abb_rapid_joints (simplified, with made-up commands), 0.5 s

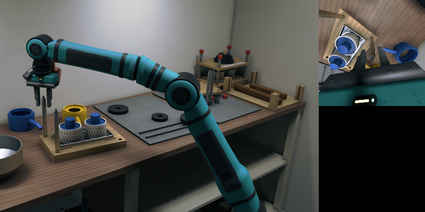R joints -57 27 56 0 97 89, 519 714 176, 0 0 -100, 52 85 0, 34. Base. Camera -971 903 749, 85 -39 -36, -40 -92 6
MoveAbsJ [-57.3,26.5,56.4,0.0,96.9,88.8], v10, fine, tool0;
g_MoveTo 33.7;
Set_base [0.0,0.0,0.0];

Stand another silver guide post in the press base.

MoveAbsJ [-55.7,28.7,45.7,0.0,105.5,87.6], v150, fine, tool0;
Set_base [0.0,-0.1,0.0];
